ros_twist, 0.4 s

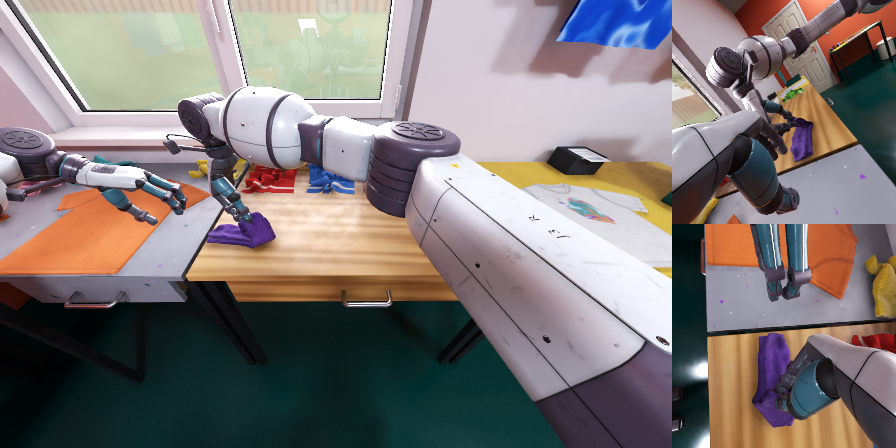R 732 251 825, -41 -51 -76, 47 60 -65, 0, tips 21 45 154, 30 64 155, 6 62 154. L 725 456 846, 7 -33 -94, -20 92 -34, 60, tips 21 -18 153, 29 -98 155, 5 -98 155. Base. Head 0 42. Camera 266 0 1221, 74 0 -67, 0 -100 0

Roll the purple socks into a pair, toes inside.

right_twist: {linear: {x: 0.007, y: 0.011, z: -0.039}, angular: {x: 0.20, y: -0.16, z: 0.07}}
right_gripper: {position: 0.000}
right_thumb: {thumb_x: 0.000, thumb_y: 0.000, thumb_z: 0.000}
right_index: {index_x: 0.000, index_y: 0.000, index_z: 0.000}
right_middle: {middle_x: 0.000, middle_y: 0.000, middle_z: 0.000}
left_twist: {linear: {x: 0.000, y: 0.000, z: 0.000}, angular: {x: 0.00, y: 0.00, z: 0.00}}
left_gripper: {position: 0.061}
left_thumb: {thumb_x: 0.000, thumb_y: 0.000, thumb_z: 0.000}
left_index: {index_x: 0.000, index_y: 0.000, index_z: 0.000}
left_middle: {middle_x: 0.000, middle_y: 0.000, middle_z: 0.000}
cmd_vel: {linear: {x: 0.000, y: 0.000}, angular: {z: 0.000}}
head: {pan: 0.00, tilt: 0.00}
